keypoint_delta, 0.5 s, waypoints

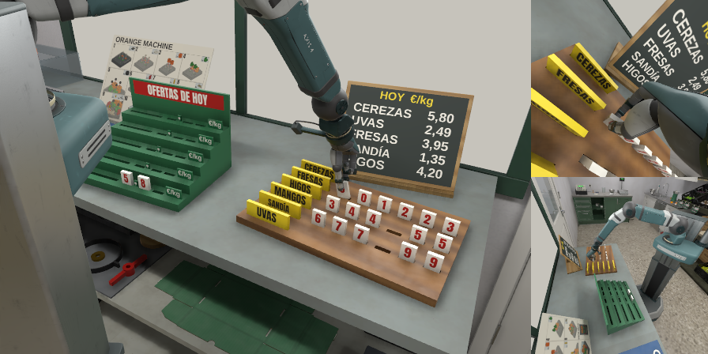R 201 515 879, 2 97 -25, 60 19 78, 0, tips 15 36 124, 16 57 125, 6 44 69. Base. Camera 567, 1 49 87, 100 -2 0

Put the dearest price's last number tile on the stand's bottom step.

R484469504500501500499501500t500505499i500495498m500500497 B500500500
